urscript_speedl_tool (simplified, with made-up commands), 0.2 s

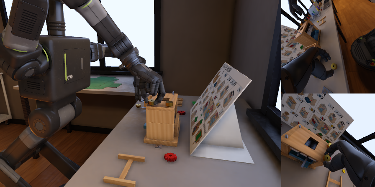R 35 211 641, 0 100 0, 96 0 -29, 18, tips 14 30 124, 24 63 125, 6 63 125, -10 43 55, -22 42 51. L -23 318 1019, 0 100 0, -9 0 100, 37, tips 15 -21 124, 24 -73 125, 7 -73 125, -10 -40 66, -22 -39 59. Base. Camera 377, -1 28 96, 100 2 0

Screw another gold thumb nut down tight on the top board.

right: speedl(in_tool([0.005, 0.000, -0.001, 0.01, -0.02, 2.19]), a=5)
right: rq_move(247)
right: set_thumb([0.000, 0.000, 0.000])
right: set_index([0.000, 0.000, 0.000])
right: set_middle([0.000, 0.000, 0.000])
right: set_ring([0.000, 0.000, 0.000])
right: set_little([0.000, 0.000, 0.000])
left: speedl(in_tool([0.000, 0.000, 0.000, 0.00, 0.00, 0.00]), a=5)
left: rq_move(158)
left: set_thumb([0.000, 0.000, 0.000])
left: set_index([0.000, 0.000, 0.000])
left: set_middle([0.000, 0.000, 0.000])
left: set_ring([0.000, 0.000, 0.000])
left: set_little([0.000, 0.000, 0.000])
set_base([0.000, 0.000, 0.00])
